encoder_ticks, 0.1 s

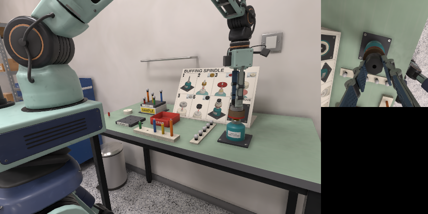R joints 50 50 34 79 -29 60 -136, 543 -288 162, 0 0 -100, -82 -58 0, 35. Torso joints 378. Base. Camera -117 -495 328, 72 65 -26, 65 -75 -7
2615,2617,2431,2946,1715,2730,499,35,378,0,0,2048

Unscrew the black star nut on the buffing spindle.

2644,2629,2480,2951,1668,2736,353,0,379,0,0,2048
